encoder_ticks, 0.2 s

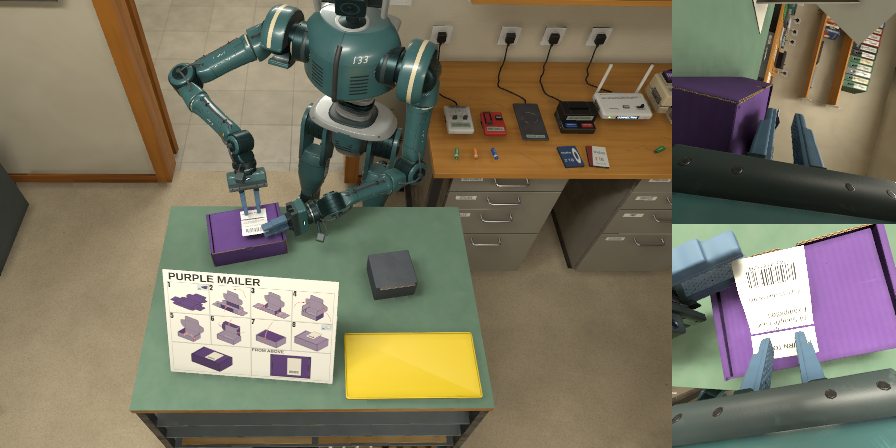R joints 65 48 -81 113 55 -62 33, 485 -128 967, 41 28 -87, 57 -82 0, 26. L joints 15 8 -34 92 48 -17 58, 545 -49 986, 72 -69 -7, 5 -5 100, 19. Torso joints 485. Base. Camera 1327 443 2269, -55 -20 -81, -37 93 2
2786,2596,1125,3331,2675,1346,2423,26,2223,2138,1660,3093,2595,1856,2706,19,485,0,0,2048

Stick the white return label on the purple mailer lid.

2782,2592,1120,3323,2673,1346,2423,26,2245,2168,1659,3094,2629,1853,2709,19,485,0,0,2048
